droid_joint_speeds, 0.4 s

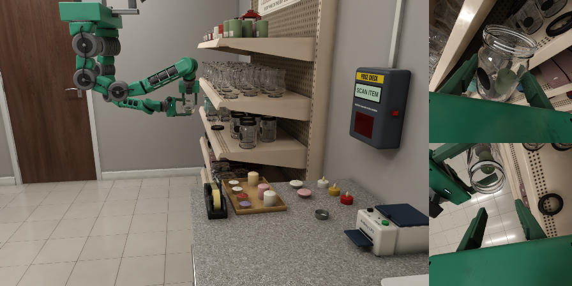R joints -3 -8 62 60 154 141 53, 493 -106 144, 2 45 -89, 100 -7 -1, 57. L joints -46 -26 34 81 -69 -63 -136, 492 2 104, 99 13 -7, 0 -48 -88, 79. Torso joints 433. Base. Camera 447 -1922 440, 10 95 -28, 99 -10 -1

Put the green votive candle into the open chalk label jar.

[0.01, -0.06, -0.10, 0.15, 0.19, -0.50, 0.91, 0.11, 0.03, -0.11, 0.00, 0.15, 0.10, 0.15, 0.28, 0.42, 0.000, 0.000, 0.000, 0.000]
